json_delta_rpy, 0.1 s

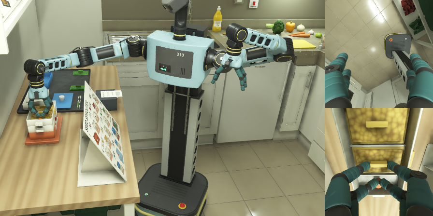R 558 -478 124, 6 4 -100, -54 84 0, 29, tips 19 -23 131, 19 22 131, -19 8 127, -19 -8 127. L 260 309 325, 0 0 -100, -8 -100 0, 112, tips 19 66 131, 19 -66 131, -19 -66 131, -19 66 131. Base. Camera 1600 519 927, -81 -31 -49, -38 92 4

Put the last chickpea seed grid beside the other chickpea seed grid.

{"right": {"grip": 0.33, "thumb": {"thumb_x": 0.0, "thumb_y": -2.7, "thumb_z": 0.0}, "index": {"index_x": 0.0, "index_y": 2.6, "index_z": 0.0}, "middle": {"middle_x": 0.0, "middle_y": 3.1, "middle_z": 1.0}, "ring": {"ring_x": 0.0, "ring_y": -3.1, "ring_z": 1.0}}}
